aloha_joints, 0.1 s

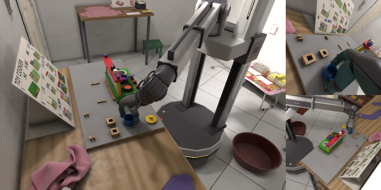R joints -25 82 268 -36 -91 105, 757 210 889, 0 0 -100, 21 -98 0, 59, tips 15 6 122, 24 77 123, 6 84 123, -9 32 78, -18 32 70. Torso joints 695. Base. Camera 1080 712 1473, -49 -62 -61, -81 59 4
[-0.438, 1.429, 0.268, -0.625, -1.595, 1.836, 0.64, 0.015, 0.006, 0.122, 0.024, 0.077, 0.123, 0.006, 0.084, 0.123, -0.009, 0.032, 0.078, -0.018, 0.032, 0.070, 0.695, 0.000, 0.000, 0.000]

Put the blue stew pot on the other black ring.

[-0.438, 1.429, 0.268, -0.625, -1.595, 1.836, 0.60, 0.015, 0.006, 0.122, 0.024, 0.069, 0.123, 0.006, 0.084, 0.123, -0.009, 0.032, 0.078, -0.018, 0.032, 0.070, 0.695, 0.000, 0.000, 0.000]
